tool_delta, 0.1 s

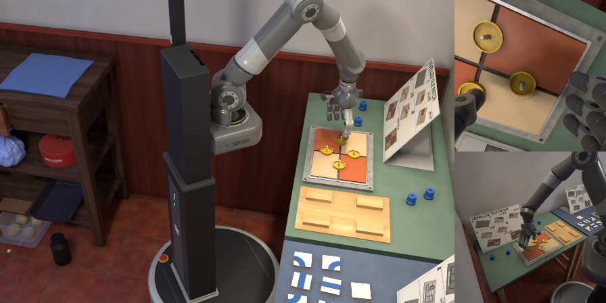R 459 1288 1777, 0 100 0, -13 0 99, 100, tips 0 -68 176, 30 54 178, 0 55 178, -30 56 178. Base. Camera 1390, 0 63 78, 100 -1 0

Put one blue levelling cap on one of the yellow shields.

R487513501500500493481t500510500i500488500m500488500r500488500 B500500500
